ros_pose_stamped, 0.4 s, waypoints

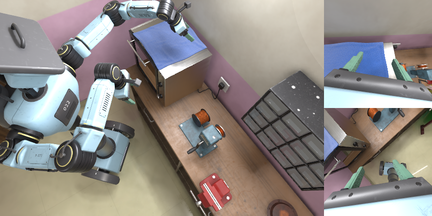R 372 131 1294, 21 20 -96, 28 -95 -14, 82. L 556 547 1301, 56 29 -78, 46 -89 0, 83. Camera 619 -243 2037, -12 41 -91, 97 24 -2
right_pose: {position: {x: 0.3715, y: 0.1306, z: 1.2937}, orientation: {x: -0.980, y: -0.131, z: -0.118, w: 0.086}}
right_gripper: {position: 0.0822}
left_pose: {position: {x: 0.5559, y: 0.5470, z: 1.3008}, orientation: {x: -0.916, y: -0.223, z: -0.323, w: 0.079}}
left_gripper: {position: 0.0828}

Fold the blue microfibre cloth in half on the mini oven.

right_pose: {position: {x: 0.3849, y: 0.1822, z: 1.2830}, orientation: {x: -0.940, y: -0.228, z: -0.208, w: 0.148}}
right_gripper: {position: 0.0726}
left_pose: {position: {x: 0.5713, y: 0.5515, z: 1.2911}, orientation: {x: -0.913, y: -0.227, z: -0.328, w: 0.084}}
left_gripper: {position: 0.0723}
